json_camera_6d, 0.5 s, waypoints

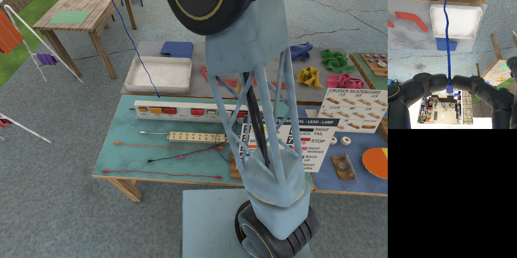R -285 -515 558, 2 -5 100, -100 -5 2, 4, tips 0 -18 158, 30 95 176, 0 9 161, -30 95 176. Base. Head -2 57. Camera 1910, 0 -55 -83
{"arm": {"position": [-0.285, -0.515, 0.558], "rotation": [-0.052, 0.997, 0.052, -0.998, -0.053, 0.021], "gripper": 0.004, "thumb": [0.000, -0.018, 0.158], "index": [0.030, 0.095, 0.176], "middle": [0.000, 0.009, 0.161], "ring": [-0.030, 0.095, 0.176]}, "base": [0.000, 0.000, 0.000], "head": [-0.027, 0.988]}

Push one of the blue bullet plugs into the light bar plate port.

{"arm": {"position": [-0.378, -0.394, 0.526], "rotation": [-0.050, 0.996, -0.079, -0.999, -0.048, 0.027], "gripper": 0.000, "thumb": [0.000, -0.009, 0.153], "index": [0.030, 0.094, 0.177], "middle": [0.000, -0.005, 0.152], "ring": [-0.030, 0.094, 0.176]}, "base": [0.000, 0.000, 0.000], "head": [-0.029, 0.987]}
